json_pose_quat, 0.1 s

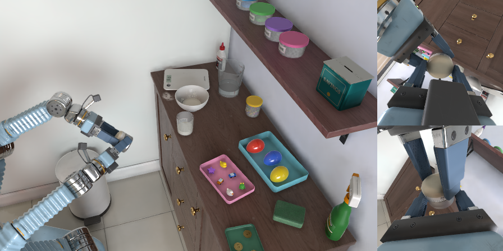R 330 -322 889, 93 -36 -5, -18 -56 81, 66. L 337 -291 912, 2 -82 -57, 88 29 -39, 65. Camera -472 -723 1804, 71 14 -69, 20 -98 1
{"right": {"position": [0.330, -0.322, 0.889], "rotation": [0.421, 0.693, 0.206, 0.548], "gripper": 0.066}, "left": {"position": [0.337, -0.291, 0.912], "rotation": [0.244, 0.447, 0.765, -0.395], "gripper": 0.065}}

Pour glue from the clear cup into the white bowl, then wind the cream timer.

{"right": {"position": [0.331, -0.322, 0.889], "rotation": [0.421, 0.693, 0.207, 0.547], "gripper": 0.055}, "left": {"position": [0.338, -0.291, 0.911], "rotation": [0.243, 0.447, 0.765, -0.395], "gripper": 0.080}}
